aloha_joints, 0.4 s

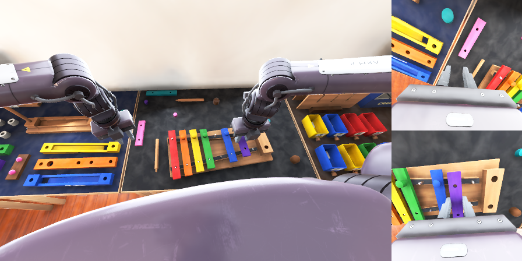R joints 108 62 -122 131 -72 -4 -23, 346 -236 838, 0 1 -100, -2 -100 -1, 27. L joints 112 45 -121 118 -70 6 -7, 415 189 862, 0 0 -100, 23 -97 0, 30. Torso joints 670. Base. Camera 120 -13 1364, 49 -9 -87, -19 -98 0
[1.946, 0.789, -2.111, 2.057, -1.215, 0.106, -0.117, 0.27, 1.887, 1.080, -2.129, 2.281, -1.256, -0.068, -0.402, 0.24, 0.670, 0.000, 0.000, 0.000]

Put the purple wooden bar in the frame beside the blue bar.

[1.946, 0.788, -2.111, 2.057, -1.215, 0.106, -0.117, 0.27, 1.873, 1.073, -2.133, 2.268, -1.244, -0.078, -0.409, 0.00, 0.670, 0.000, 0.000, 0.000]
